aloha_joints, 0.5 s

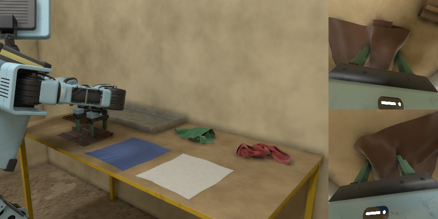R joints 104 21 -93 93 78 -83 -18, 497 -65 816, 0 0 -100, -100 0 0, 72. L joints 105 20 -94 92 79 -83 -16, 494 55 817, 0 0 -100, 100 1 0, 73. Torso joints 406. Base. Camera -471 -1357 1366, 73 63 -26, 65 -76 1
[1.826, 0.352, -1.632, 1.610, 1.372, -1.443, -0.287, 0.66, 1.813, 0.374, -1.616, 1.618, 1.353, -1.456, -0.313, 0.66, 0.406, 0.000, 0.000, 0.000]

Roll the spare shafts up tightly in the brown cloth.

[1.824, 0.357, -1.634, 1.625, 1.368, -1.443, -0.276, 0.60, 1.812, 0.377, -1.617, 1.633, 1.350, -1.458, -0.300, 0.60, 0.406, 0.000, 0.000, 0.000]
